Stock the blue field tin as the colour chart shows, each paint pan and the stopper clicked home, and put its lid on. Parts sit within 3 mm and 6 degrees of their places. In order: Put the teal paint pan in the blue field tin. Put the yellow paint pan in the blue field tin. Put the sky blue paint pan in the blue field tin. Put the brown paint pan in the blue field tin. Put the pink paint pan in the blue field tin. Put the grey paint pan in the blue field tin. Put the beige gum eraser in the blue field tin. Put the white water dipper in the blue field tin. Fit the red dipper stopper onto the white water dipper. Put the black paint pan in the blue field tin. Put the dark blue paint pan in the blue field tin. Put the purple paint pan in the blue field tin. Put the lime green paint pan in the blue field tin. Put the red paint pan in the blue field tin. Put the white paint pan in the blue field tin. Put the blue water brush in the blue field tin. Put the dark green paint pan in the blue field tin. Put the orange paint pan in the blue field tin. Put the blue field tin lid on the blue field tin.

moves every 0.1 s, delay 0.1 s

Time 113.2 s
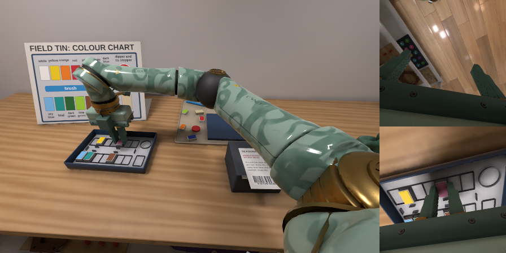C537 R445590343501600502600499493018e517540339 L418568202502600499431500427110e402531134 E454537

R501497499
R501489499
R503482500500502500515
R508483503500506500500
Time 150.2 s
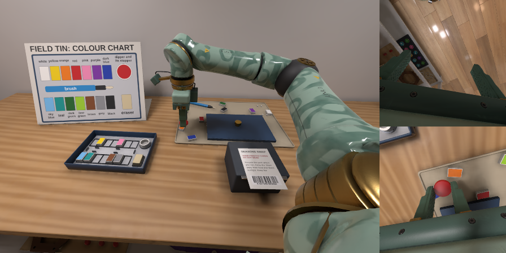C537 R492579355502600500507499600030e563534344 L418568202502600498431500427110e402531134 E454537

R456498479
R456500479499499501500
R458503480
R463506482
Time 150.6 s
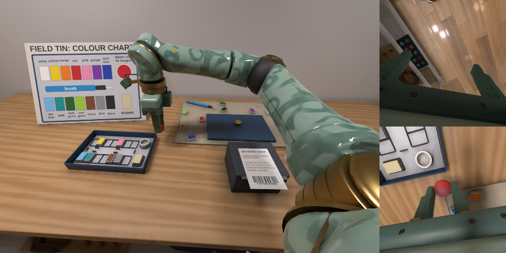C537 R473579346502600500506500600030e545534345 L418568202502600498431500427110e402531134 E454537

R474508487
R484509492
R493506497
hold
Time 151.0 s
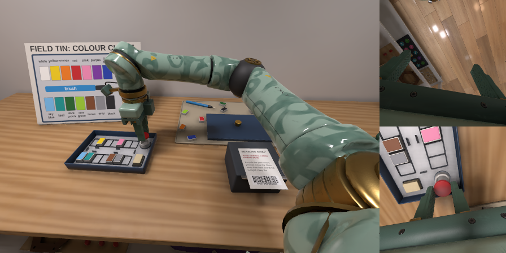C537 R465583342501600500506500600030e537535344 L418568202502600499431500427110e402531134 E454537

hold
hold
R501505500500501500500
R501510500
R501510500
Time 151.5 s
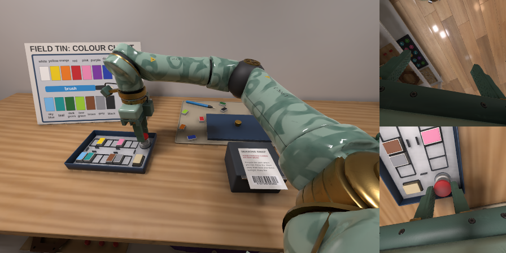C537 R465584342501600500507500600030e537537344 L418568202502600499431500427110e402531134 E454537

R500507500
R500509500
R500512500
R501511500
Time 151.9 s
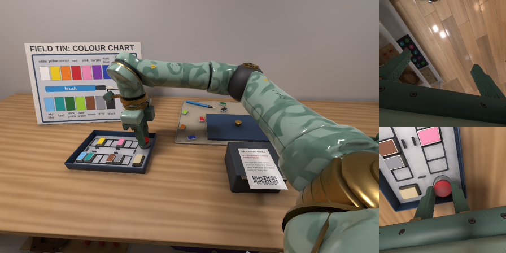C537 R465588342501600500507500600030e537539345 L418568202502600499431500427110e402531134 E454537

R501512500
R501512500500500499500
hold
hold
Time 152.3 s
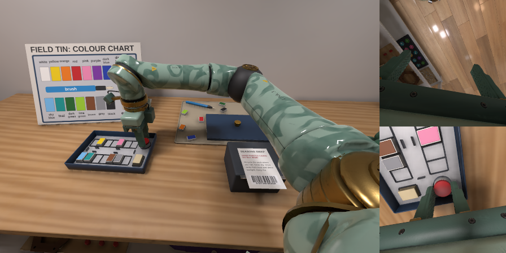C537 R465588343500600501507499600030e537539345 L417569202502600499431500427110e401532135 E454537

R501502500
R501495500
R501493500
hold
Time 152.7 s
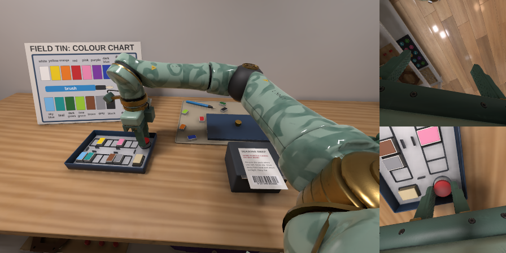C537 R465587342501600500507500600030e537537344 L418568202502600498431500427110e402531134 E454537

hold
hold
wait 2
R500502499
R500505500500500500510
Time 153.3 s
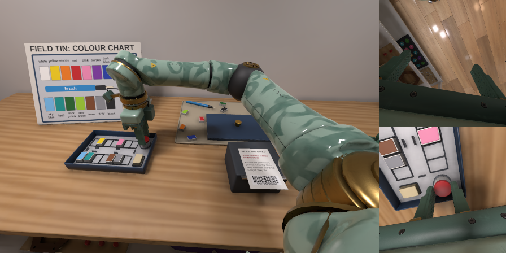C537 R465586342501600500507500600030e537538344 L418568202502600499431500427110e402531134 E454537

R500504500500500500506
R501500500
R502493500500501500500
R504488502500502500500
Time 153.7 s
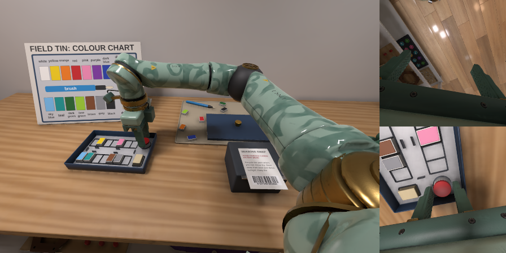C537 R465587342501600500507500600036e537538344 L418568202502600499431500427110e402531134 E454537

R513487509500504500500
R524489517500507500500
R535492524500510500500
R541493528500512500500
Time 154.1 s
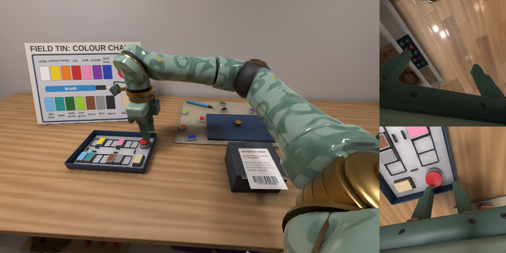C537 R472582348501600500515500599036e546535345 L418568202502600499431500427110e402531134 E454537

R544495530500513500500
R544497531500513500500
R544498532500513500500
R544498531500513499500
